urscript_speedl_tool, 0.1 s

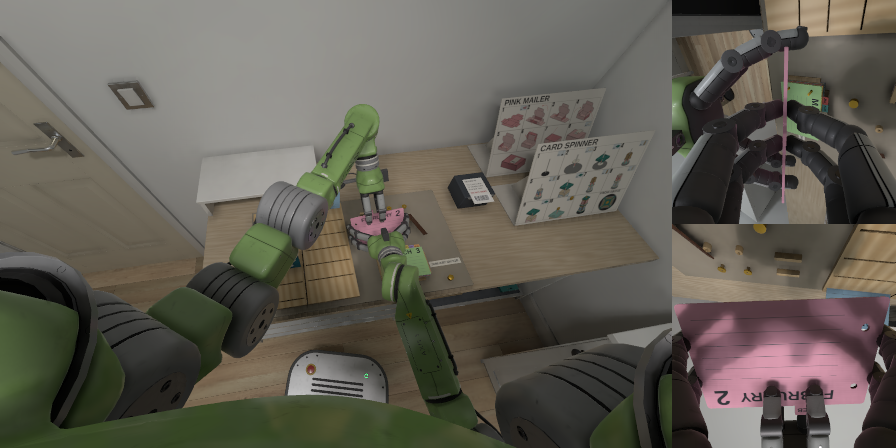R 122 666 391, -5 53 85, -98 15 -14, 126, tips 18 -81 142, 18 81 141, -18 81 141, -18 -81 141. L 109 630 399, 19 85 -49, -3 50 86, 0, tips 18 7 147, 18 -6 147, -18 -6 146, -18 7 146. Base. Camera 858, 0 86 52, 100 0 0

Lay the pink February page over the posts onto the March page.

speedl(in_tool([0.000, 0.000, 0.000, 0.00, 0.00, 0.00]), a=5) # right
rq_move(0) # right
set_thumb([0.000, 0.000, 0.000]) # right
set_index([0.000, 0.000, 0.000]) # right
set_middle([0.000, 0.000, 0.000]) # right
set_ring([0.000, 0.000, 0.000]) # right
speedl(in_tool([0.000, 0.000, 0.000, 0.00, 0.00, 0.00]), a=5) # left
rq_move(254) # left
set_thumb([0.000, 0.010, 0.003]) # left
set_index([0.000, -0.017, 0.003]) # left
set_middle([0.000, 0.000, 0.000]) # left
set_ring([0.000, 0.010, 0.003]) # left
set_base([0.000, 0.000, 0.00])
